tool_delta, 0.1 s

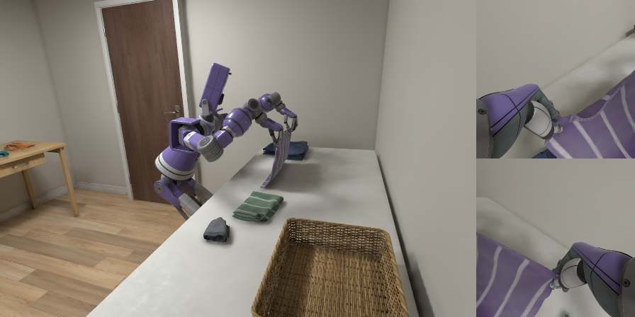R 176 367 1400, 9 99 8, 96 -7 -28, 0, tips 14 42 125, 22 52 126, 3 48 126, -13 47 121. L 308 379 1763, 2 99 -13, -92 7 40, 1, tips 15 -37 125, 21 -52 126, 6 -54 126, -13 -47 122. Base. Camera 1393, -1 30 95, 100 5 0

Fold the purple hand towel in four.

R498518513501500500500t506545475i496471485m503487492r500500500 L497483513499499500499t506459477i498525487m499514492r500500500 B500500500
